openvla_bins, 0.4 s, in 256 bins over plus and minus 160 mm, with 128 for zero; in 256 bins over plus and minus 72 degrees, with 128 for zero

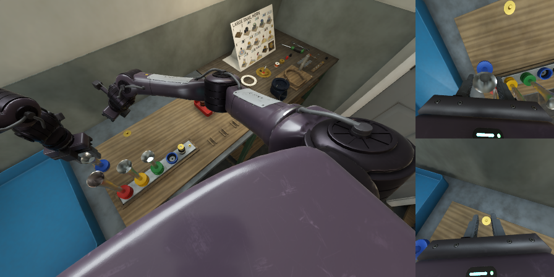R -414 -110 694, -59 16 79, 39 -80 46, 27. L -442 72 582, -1 50 87, 95 -28 17, 51. Camera 751, 0 -50 -87

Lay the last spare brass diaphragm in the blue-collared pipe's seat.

128 130 131 128 128 128 64 128 128 127 128 128 128 95
